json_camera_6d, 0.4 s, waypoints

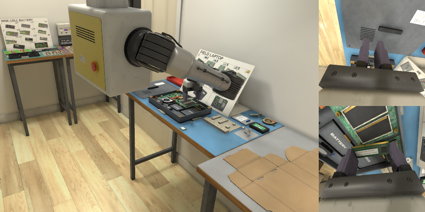R 177 -46 1366, -3 90 43, 94 -11 31, 67. L -94 -213 1572, -3 90 44, 83 -22 51, 15. Base. Camera 624, 3 -90 -44
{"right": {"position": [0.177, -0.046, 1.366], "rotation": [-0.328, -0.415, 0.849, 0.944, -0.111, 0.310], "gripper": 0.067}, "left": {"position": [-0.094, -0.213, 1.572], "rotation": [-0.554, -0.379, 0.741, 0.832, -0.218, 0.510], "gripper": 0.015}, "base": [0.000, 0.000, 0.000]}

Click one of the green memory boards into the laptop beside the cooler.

{"right": {"position": [0.159, -0.049, 1.423], "rotation": [-0.554, -0.380, 0.741, 0.832, -0.221, 0.509], "gripper": 0.062}, "left": {"position": [-0.094, -0.213, 1.572], "rotation": [-0.554, -0.378, 0.742, 0.832, -0.219, 0.510], "gripper": 0.015}, "base": [0.000, 0.000, 0.000]}
